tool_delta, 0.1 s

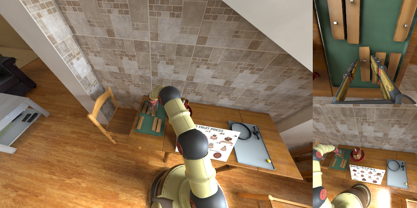R -27 969 654, 1 99 13, -100 0 9, 42. Base. Camera 1748, 0 79 61, 100 0 0

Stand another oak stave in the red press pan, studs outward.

R501500509500500500500 B500500500
